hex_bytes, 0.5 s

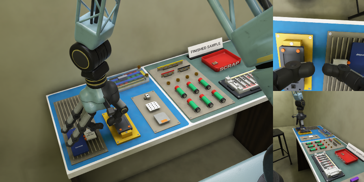R -143 619 608, 0 100 1, -92 0 -40, 12, tips 0 -19 158, 30 122 159, 0 17 160, -30 125 157. Base. Camera 670, -4 62 78, 100 7 0

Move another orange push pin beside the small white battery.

8EA51480C80280A7FEEBE800800800800800800800800800800800800800800800
